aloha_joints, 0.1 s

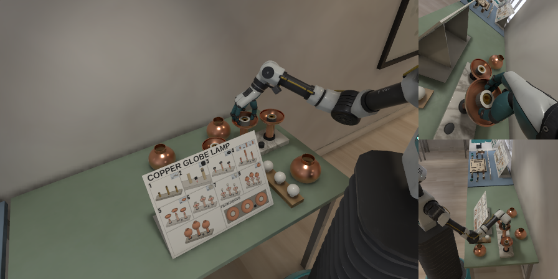R joints 26 35 83 55 -82 -38, 525 -399 195, -1 -2 -100, 81 59 -2, 47, tips 15 16 124, 24 78 126, 7 78 126, -10 40 66, -21 39 59. Torso joints 454. Base. Camera 314 512 857, 30 -71 -64, -94 -35 -5
[0.452, 0.607, 1.450, 0.966, -1.423, -0.669, 0.49, 0.015, 0.016, 0.124, 0.024, 0.078, 0.126, 0.007, 0.078, 0.126, -0.010, 0.040, 0.066, -0.021, 0.039, 0.059, 0.454, 0.000, 0.000, 0.000]

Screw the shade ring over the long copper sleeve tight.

[0.654, 0.573, 1.164, 1.076, -1.651, -1.167, 0.41, 0.015, 0.020, 0.124, 0.024, 0.072, 0.126, 0.007, 0.074, 0.126, -0.010, 0.040, 0.066, -0.021, 0.039, 0.059, 0.454, 0.000, 0.000, 0.000]
